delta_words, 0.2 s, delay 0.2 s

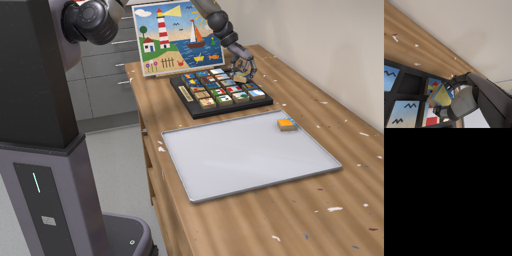R 144 531 1252, -10 99 -4, 93 8 -35, 39, tips 12 13 104, 20 64 105, 5 65 106, -9 37 47. Base. Camera 610, -3 51 86, 100 5 0

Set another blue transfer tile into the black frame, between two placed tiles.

R right 11 down 9 away 56 tipnear 1 ccw 34 tipleft 1 close 15t501513498i500494499m500494499r500500500 B500500500
